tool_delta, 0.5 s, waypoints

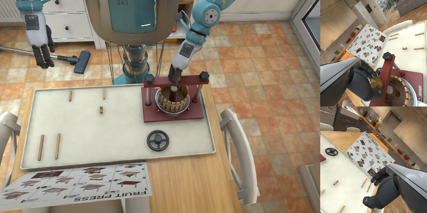R -307 571 481, 0 100 0, 10 0 -100, 44, tips 15 17 124, 21 76 125, 4 77 125. L 102 648 484, 0 100 0, 49 0 87, 34, tips 15 -22 124, 21 -71 125, 4 -72 126. Base. Camera 860, 6 88 48, 100 -6 0

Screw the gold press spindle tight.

R501501500500500500501t500499500i500500500 L498499499501500411500t500500500i500499500m500500500 B500500500
